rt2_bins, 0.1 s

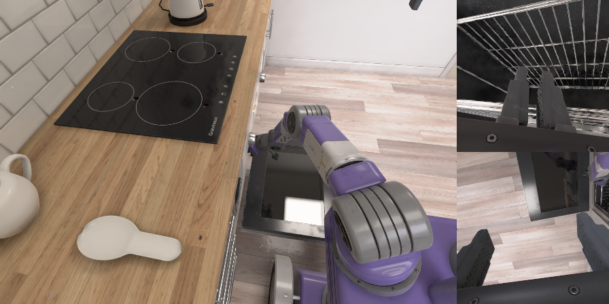R 426 58 1211, 0 0 -100, 0 100 0, 94. L 547 460 524, 32 58 -75, -88 47 0, 15. Camera -166 368 1426, 60 15 -79, 18 -98 -4

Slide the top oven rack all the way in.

0 128 128 128 128 128 128 0 128 130 128 128 128 128 215
